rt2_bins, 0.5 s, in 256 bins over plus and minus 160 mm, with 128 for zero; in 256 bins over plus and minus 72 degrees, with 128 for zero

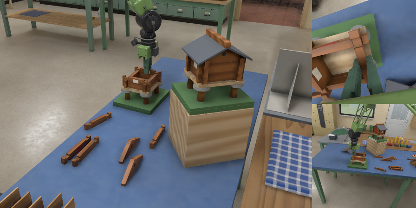R 848 290 108, 0 0 -100, 46 89 0, 13. Base. Camera 808 -998 676, 5 87 -49, 100 -5 2

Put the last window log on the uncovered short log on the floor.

0 128 128 128 128 128 128 194 128 128 128
